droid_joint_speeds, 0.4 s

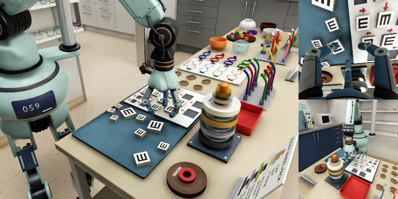R joints -38 40 94 -7 40 -28, 409 332 58, 0 0 -100, 32 95 0, 57, tips 0 -37 147, 31 18 147, -32 18 147. Torso joints 275. Base. Camera 905 -59 485, -70 48 -52, 57 82 -2

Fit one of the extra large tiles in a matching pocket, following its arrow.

[0.17, 0.02, 0.11, -0.01, -0.16, 0.03, 0.60, 0.000, 0.000, 0.000, 0.000, 0.000, 0.000, 0.000, 0.000, 0.000, 0.000, 0.000, 0.000, 0.000]
